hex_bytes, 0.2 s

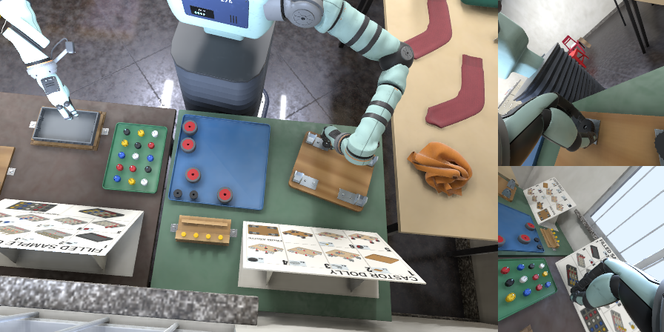R -419 847 429, 6 98 -16, 37 -17 -91, 0, tips 12 34 104, 18 42 105, 4 41 105. L 320 1026 438, 0 100 0, 48 0 -88, 12, tips 14 -22 104, 13 -57 105, 5 -36 56. Base. Camera 1065, 6 94 32, 100 -6 0

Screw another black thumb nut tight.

7FB7FE802800800800FFF8008008008008008008008008007FB8017F88037EF6C8D5E80482680A8027E0804800800800800800800
